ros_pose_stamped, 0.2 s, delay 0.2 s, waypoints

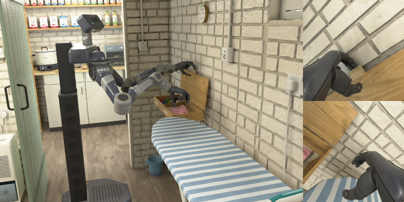R 564 -264 158, 26 1 -96, 96 0 26, 73, tips 15 3 124, 23 91 125, 6 90 126, -9 40 66, -21 39 59. L 774 95 287, 82 0 -58, -58 1 -82, 44, tips 15 -17 124, 23 -77 126, 6 -77 125, -10 -40 66, -21 -39 60. Base. Camera -1 -1913 651, 22 94 -26, 97 -23 -3
right_pose: {position: {x: 0.5643, y: -0.2635, z: 0.1579}, orientation: {x: 0.702, y: 0.700, z: 0.096, w: 0.092}}
right_gripper: {position: 0.0726}
right_thumb: {thumb_x: 0.0151, thumb_y: 0.0029, thumb_z: 0.1242}
right_index: {index_x: 0.0234, index_y: 0.0905, index_z: 0.1250}
right_middle: {middle_x: 0.0063, middle_y: 0.0905, middle_z: 0.1255}
right_ring: {ring_x: -0.0095, ring_y: 0.0404, ring_z: 0.0659}
right_little: {little_x: -0.0209, little_y: 0.0390, little_z: 0.0593}
left_pose: {position: {x: 0.7739, y: 0.0953, z: 0.2870}, orientation: {x: -0.627, y: 0.629, z: -0.323, w: 0.326}}
left_gripper: {position: 0.0442}
left_thumb: {thumb_x: 0.0152, thumb_y: -0.0173, thumb_z: 0.1242}
left_index: {index_x: 0.0234, index_y: -0.0765, index_z: 0.1256}
left_middle: {middle_x: 0.0063, middle_y: -0.0765, middle_z: 0.1253}
left_ring: {ring_x: -0.0098, ring_y: -0.0400, ring_z: 0.0660}
left_little: {little_x: -0.0210, little_y: -0.0389, little_z: 0.0597}
base: {forward: 0.0000, left: 0.0000, turn_left: 0.000}

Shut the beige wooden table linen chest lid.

right_pose: {position: {x: 0.5645, y: -0.2631, z: 0.1579}, orientation: {x: 0.702, y: 0.700, z: 0.096, w: 0.092}}
right_gripper: {position: 0.0716}
right_thumb: {thumb_x: 0.0152, thumb_y: 0.0033, thumb_z: 0.1241}
right_index: {index_x: 0.0234, index_y: 0.0907, index_z: 0.1250}
right_middle: {middle_x: 0.0062, middle_y: 0.0905, middle_z: 0.1252}
right_ring: {ring_x: -0.0095, ring_y: 0.0396, ring_z: 0.0654}
right_little: {little_x: -0.0207, little_y: 0.0390, little_z: 0.0594}
left_pose: {position: {x: 0.7749, y: 0.0951, z: 0.2838}, orientation: {x: -0.627, y: 0.629, z: -0.323, w: 0.326}}
left_thumb: {thumb_x: 0.0151, thumb_y: -0.0174, thumb_z: 0.1242}
left_index: {index_x: 0.0234, index_y: -0.0763, index_z: 0.1256}
left_middle: {middle_x: 0.0063, middle_y: -0.0764, middle_z: 0.1253}
left_ring: {ring_x: -0.0099, ring_y: -0.0401, ring_z: 0.0660}
left_little: {little_x: -0.0207, little_y: -0.0388, little_z: 0.0598}
base: {forward: 0.0000, left: 0.0003, turn_left: 0.000}
